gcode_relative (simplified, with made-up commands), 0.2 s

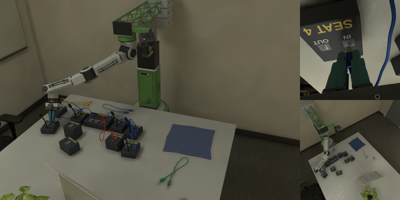R 830 -433 90, 52 13 -85, -24 97 0, 12. Base. Camera 2242 921 1314, -80 -31 -51, -35 94 -3

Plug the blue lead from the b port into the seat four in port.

G91 G1 X-0.5 Y0.5 Z-5.9 A-0.1 B-0.3 C0.0 S0.0
